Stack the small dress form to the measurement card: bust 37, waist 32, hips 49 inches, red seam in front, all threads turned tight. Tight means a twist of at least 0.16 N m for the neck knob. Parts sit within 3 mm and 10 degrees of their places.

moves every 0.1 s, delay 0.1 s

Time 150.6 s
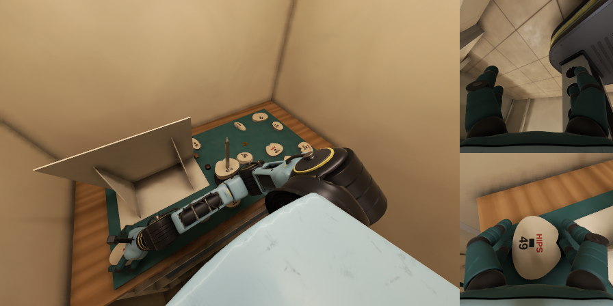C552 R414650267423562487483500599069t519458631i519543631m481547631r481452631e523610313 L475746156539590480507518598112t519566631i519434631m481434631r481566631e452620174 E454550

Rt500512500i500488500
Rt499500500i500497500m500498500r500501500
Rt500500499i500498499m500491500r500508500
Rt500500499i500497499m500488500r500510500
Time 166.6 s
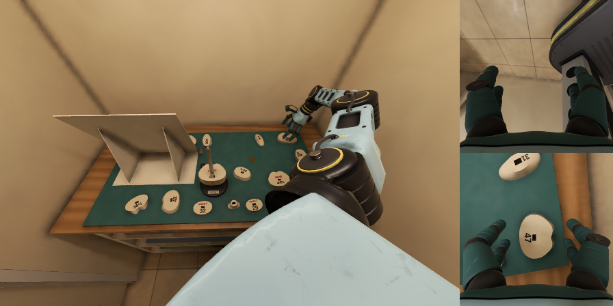C552 R576642403466594505516500599092t519446631i519554631m481554631r481446631e579562331 L475746155538590480507518598112t519566631i519434631m481434631r481566631e451620173 E454550

R499521499t500507500i500494500m500494500r500507500
R500514499500500499500t500513500i500488500m500488500r500513500
R500507499t500513500m500488500r500513500
Rt500513500i500489500m500488500r500512500
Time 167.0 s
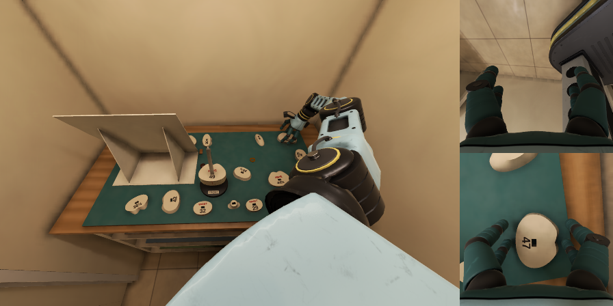C552 R576650403466594505516500599081t519452631i519549631m481549631r481452631e575567332 L475745155538590480507519598112t519566631i519434631m481434631r481566631e451620173 E454550

Rt500512500i500489500m500499500r500499500
R499500499t500512500i500488500r500499500
R499500499t500505500i500488500
Rt500505500i500494500
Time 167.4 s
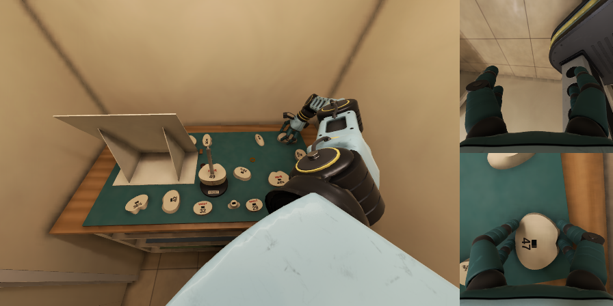C552 R576650403467594505516500599048t519470631i519534631m481545631r481455631e575568333 L475746155538590480507519598112t519566631i519434631m481434631r481566631e451620173 E454550

Ri500495500
Ri500497499m500495500r500505500
Rt500504499i500492498m500490500r500510500
Rr500510500
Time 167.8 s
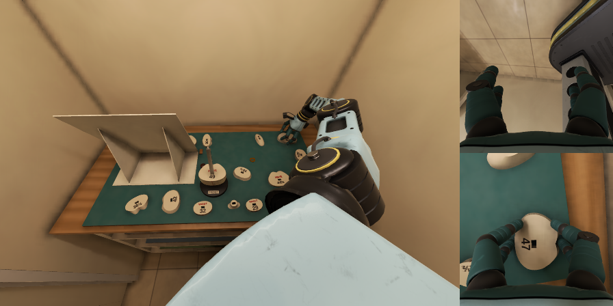C552 R576650403467594505516500599040t519473631i519529631m481545631r481455631e575568333 L475746155538590480507518598112t519566631i519434631m481434631r481566631e451620173 E454550

hold
hold
hold
R502499498500503500500
R505499498500507500500
